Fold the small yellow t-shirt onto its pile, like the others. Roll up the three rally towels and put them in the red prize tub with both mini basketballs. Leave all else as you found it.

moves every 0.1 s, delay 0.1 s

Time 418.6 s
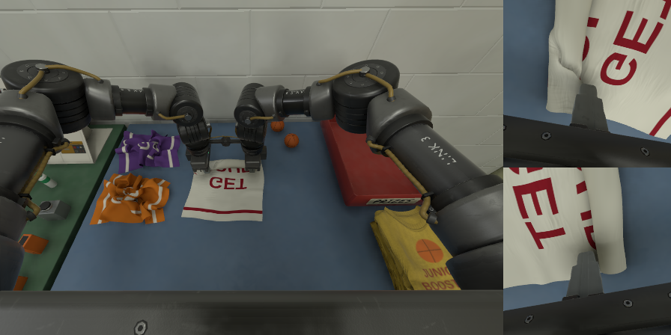C555 R499653358499600505498495600000e549558332 L459653357500600505502505400000e409557331 E500554

R500483501 L500484501
R499487501 L500488501
R499493506 L500494506
R500498513 L500498513
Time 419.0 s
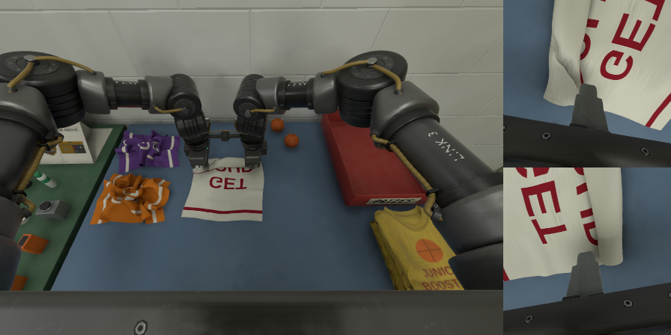C554 R498648359499600505498495600000e550555333 L458648358500600506502506400000e409554331 E500554

R500501522 L499502522
R499502530 L499502529
R499504537500500499500 L499503536
R499505539 L499503539
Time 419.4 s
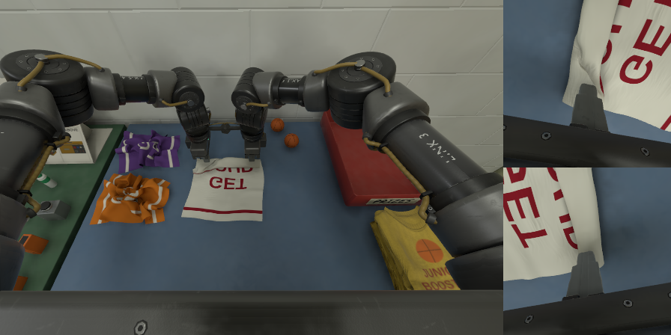C555 R498649370500600505498495600000e542556331 L458648369500600505503505400000e414554332 E500554

R499503527 L500503528
R499501512 L500501512
hold
hold
